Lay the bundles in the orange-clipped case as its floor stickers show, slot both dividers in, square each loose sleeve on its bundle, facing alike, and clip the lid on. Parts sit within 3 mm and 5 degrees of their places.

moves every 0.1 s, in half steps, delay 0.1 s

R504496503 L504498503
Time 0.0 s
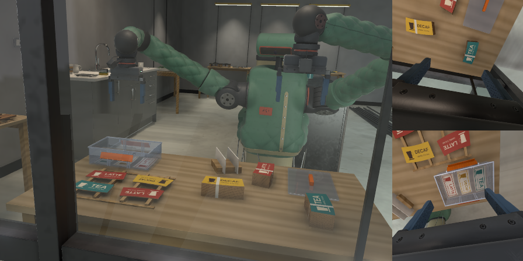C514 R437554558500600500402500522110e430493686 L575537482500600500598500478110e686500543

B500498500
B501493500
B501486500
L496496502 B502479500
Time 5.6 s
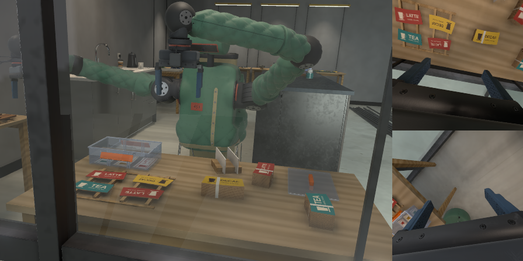C514 R317562597503599483424513564110e332532729 L489537494500600500597500478110e599501555

R496540509501510493500e488558491 L504496503
R500542504501510493500e486568483
R503542498501510493500e486574478
R507542492502508495500e484584468
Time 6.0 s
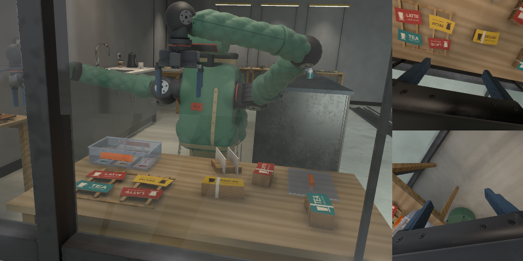C514 R315571598507598483430517570110e330540730 L489536494500600500597500478110e599500555

R512542484502506495500e483594457
R516542480503504494500e485598453
R521538477503504494500e486594450
R526534472502504495500e490584446 Le483502494
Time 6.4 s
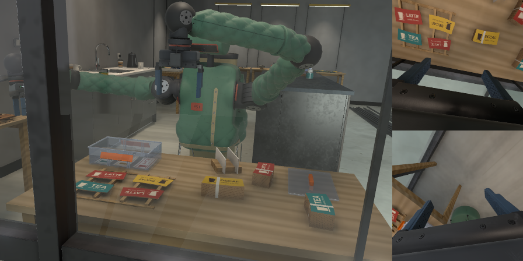C514 R317580593511598485434519573110e328552725 L489536494500600500597500478110e599501555

R529530470503502496500e491578448
R532526464503502496500e494572439
R535522460e495564434
R537518459502500499500e497550433
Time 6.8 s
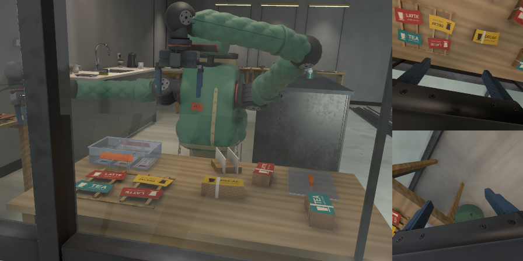C514 R323587586514598486436519575110e327565717 L489536494500600500597500478110e599500555

R538516458502500499500e499546432
R539510455502500499500e501542431
R542508456503500501500e502536433
R544504455504498503500e502526430
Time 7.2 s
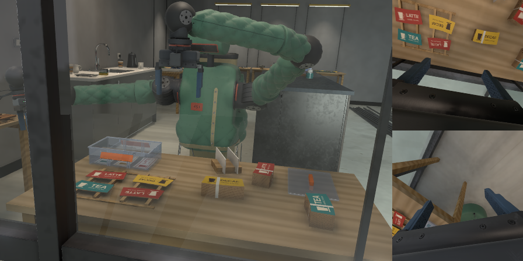C514 R331591576514598488436518575110e327572706 L489536494500600500597500478110e599500555

R544502455504498503500e504526429
R545498457e506522428
R546498459504498503500e507518430
R544496460503498505500e507510434
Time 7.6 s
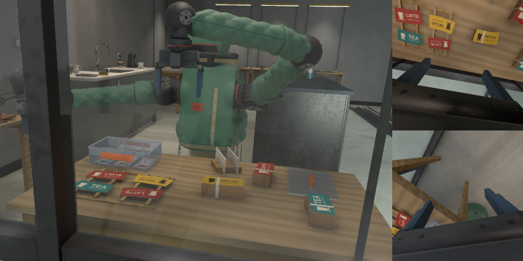C514 R340592567513599491435515575110e327576693 L489537494500600500597500478110e599500555

R543494462503498505500e508508436
R542492465502496503500e509506438
R542494468505496504500e510506440
R540494469503498505500e509498442
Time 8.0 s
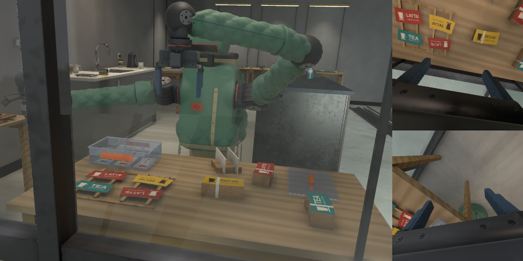C514 R349592558510599494433511574110e328576682 L489537494500600500597500478110e599500555

R539492471503498505500e509498447
R537490475503498505500e510498449
R533490477503496505500e511500450
R530490481503498505500e510496456
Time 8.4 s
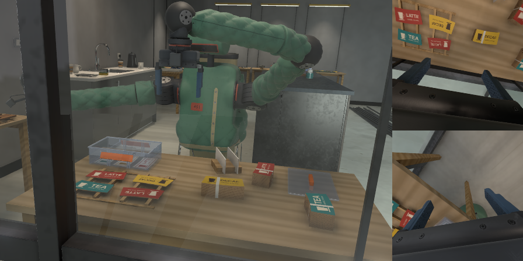C514 R357591552506600497432507573110e330575673 L489536494500600500597500478110e599500555

R529492482503498505500e509494458
R525490484502498503500e510496460
R523490487502498503500e510500465
R519492489502498503500e509498467
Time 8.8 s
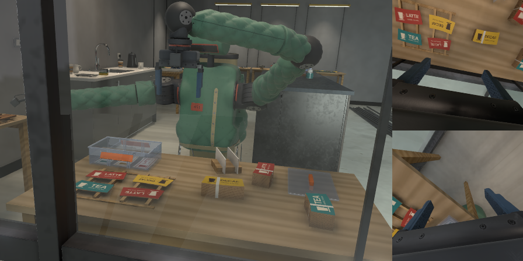C514 R362590548503600499430503572110e331573666 L489536494500600500597500478110e599500555

R517494490502498503500e508500473
R514492492e507500476
R511492496501500502500e506500478
R508494498e505498484
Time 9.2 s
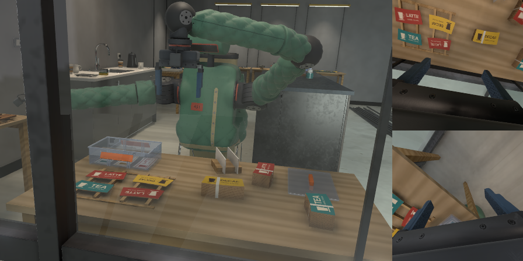C514 R365589546501600500430501571110e332572663 L489537494500600500597500478110e599500555

Re504500486
hold
hold
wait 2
R504494503
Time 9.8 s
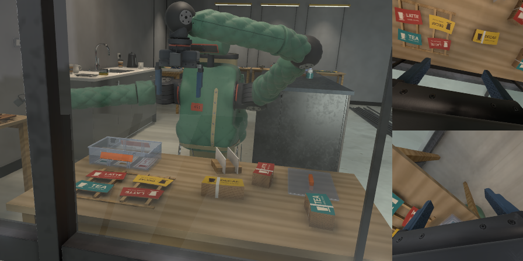C514 R365589546500600500430500571110e332571662 L489536494500600500597500478110e599500555

R505492504
hold
hold
L505498502500500500472
L523506496
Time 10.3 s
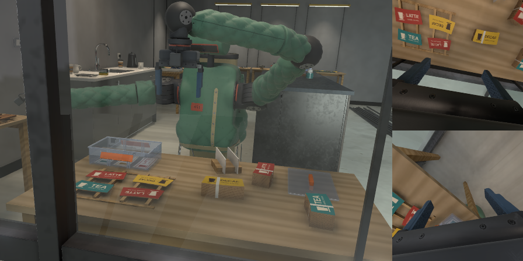C514 R366588546500600500430500571110e332571662 L489536494500600500597500478110e599500555

L547514490
L580526483
L602538478e568532499
L612546475500498500500e573536503
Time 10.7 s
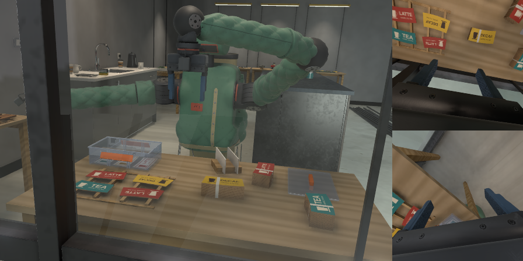C514 R366588546501600500430500571110e332571662 L498540492500600500597500478082e607503555

L616550474e574540505
L615556473e572546506
L613556474e568544508
L612558474500498500500e565546510
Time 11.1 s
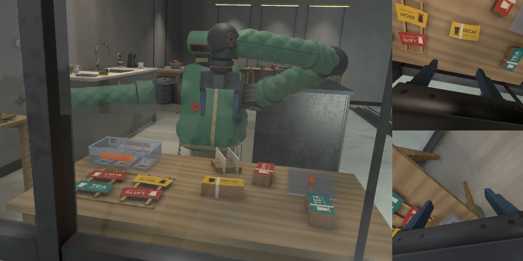C514 R366588546500600500430500571110e332571662 L522551486500600500598500478082e626510558

L613560476e563546511
L613562474e560546513
L613564474e555546513
L612566475e552546515
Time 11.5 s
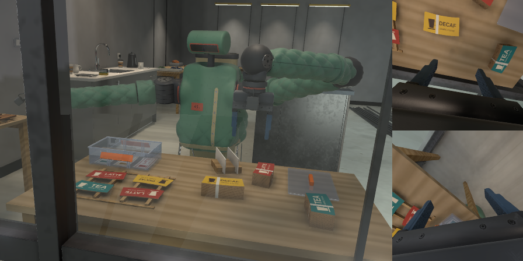C514 R366588546500600500430500571110e332571662 L545564480500600500598500479082e643518562

L610568475500498500500e547546515
L605568476e542546513
L605572476e540546514
L601572476e536542515
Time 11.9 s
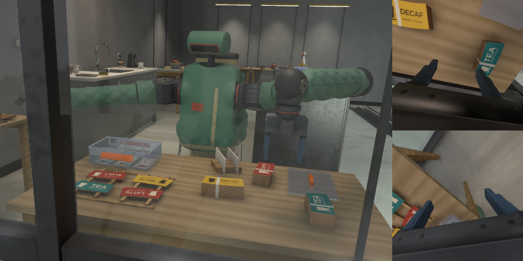C514 R366588546500600500430500571110e332571662 L568580475500600500598500480082e656527568

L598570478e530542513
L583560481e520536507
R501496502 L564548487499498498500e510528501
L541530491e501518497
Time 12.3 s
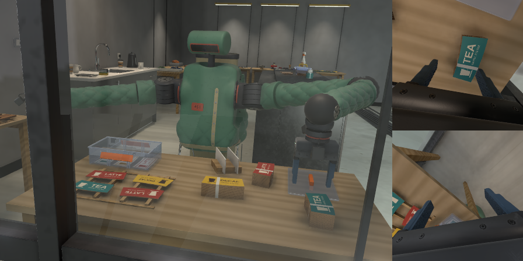C514 R366588546500600500430500571110e332571662 L588595470500600500598500480082e665535572

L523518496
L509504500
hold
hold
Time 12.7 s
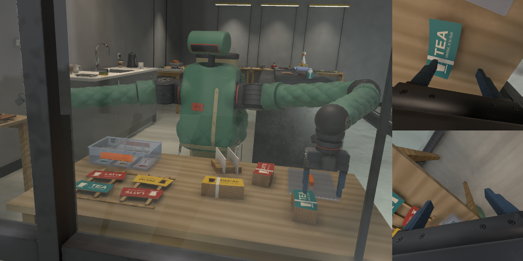C514 R366588546500600500430500571110e332571662 L594600469500600500598500481082e667538573

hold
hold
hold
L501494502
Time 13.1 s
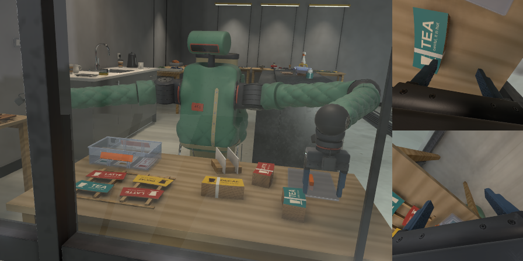C514 R366588546500600500430500571110e332571662 L594600469500600500598500481082e667537573

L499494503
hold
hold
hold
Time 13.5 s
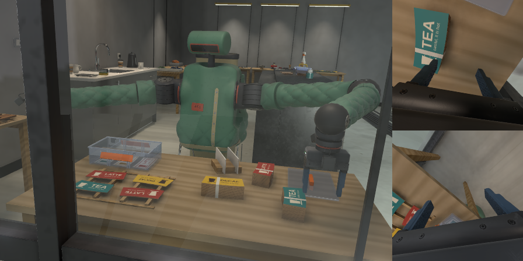C514 R366588546500600500430500571110e332571662 L594599469500600500598500481082e667537573

L496496505
L491496509
L483496514500502500500
L476498518
L468498520500504500500
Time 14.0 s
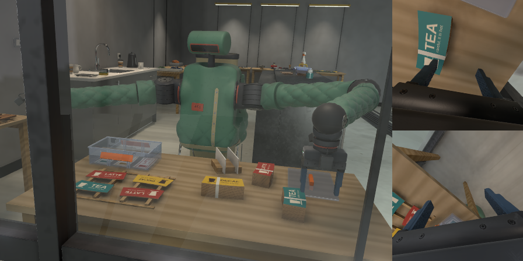C514 R366588546500600500430500571110e332571662 L592599470500600500598500480082e667537573

L466498521
L465496524501502502500
L467498523501504502500
L469508522e483500486
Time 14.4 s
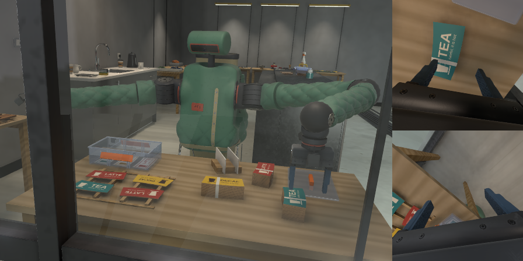C514 R366588546500600500430500571110e332571662 L585599474500600500598500478082e666537573

L472520520e482502485
L480524513500502500500
L487526510
L494522506
